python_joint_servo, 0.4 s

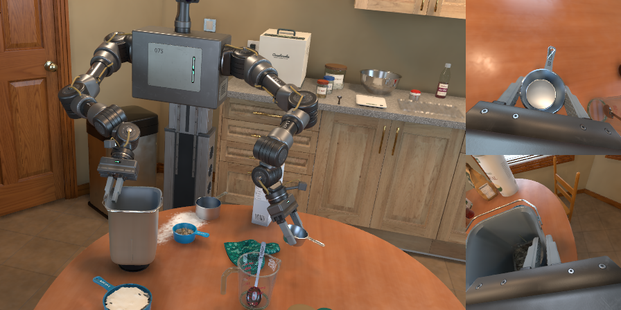R joints 69 3 -77 67 -37 -57 -74, 738 31 205, 78 10 -62, 13 -99 0, 12. L joints 75 47 -96 71 -72 -41 11, 589 567 106, 21 56 -80, 96 -26 8, 73. Torso joints 780. Camera 1870 606 868, -91 -18 -38, -23 97 8
right.servo_j([1.210, 0.044, -1.348, 1.173, -0.649, -0.999, -1.283])
right.gripper.move(0.012)
left.servo_j([1.311, 0.829, -1.682, 1.244, -1.265, -0.713, 0.191])
left.gripper.move(0.073)
torso.move(0.780)

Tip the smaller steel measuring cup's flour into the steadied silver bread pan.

right.servo_j([1.211, 0.044, -1.352, 1.173, -0.649, -0.998, -1.287])
right.gripper.move(0.000)
left.servo_j([1.188, 0.755, -1.773, 1.023, -1.095, -0.787, 0.091])
left.gripper.move(0.063)
